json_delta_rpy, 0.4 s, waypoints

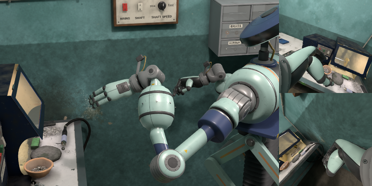R 448 -26 169, 19 85 -49, 95 -28 -12, 0, tips 21 44 80, 17 48 125, 6 43 74, -10 40 66. L 458 464 333, 77 -15 -62, -24 -97 -6, 75, tips 15 -2 124, 21 -91 126, 4 -92 125, -12 -93 122. Camera -556 1629 1015, 54 -74 -40, -81 -59 -1

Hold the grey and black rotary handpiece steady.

{"right": {"position": {"x": 0.2, "y": 0.0, "z": -0.2}, "thumb": {"thumb_x": 0.1, "thumb_y": 0.1, "thumb_z": -0.1}, "index": {"index_x": -0.2, "index_y": 0.5, "index_z": 0.4}, "middle": {"middle_x": 0.0, "middle_y": 0.0, "middle_z": -0.1}, "ring": {"ring_x": 0.0, "ring_y": 0.0, "ring_z": -0.1}}, "left": {"position": {"x": 62.3, "y": -46.5, "z": -52.8}, "rotation": {"roll": 12.7, "pitch": 5.6, "yaw": -4.5}, "grip": 0.53, "thumb": {"thumb_x": 0.0, "thumb_y": -11.6, "thumb_z": 0.1}, "index": {"index_x": 0.0, "index_y": 13.2, "index_z": 0.1}, "middle": {"middle_x": 0.0, "middle_y": 10.3, "middle_z": 0.0}, "ring": {"ring_x": 0.0, "ring_y": 12.9, "ring_z": 0.0}}}
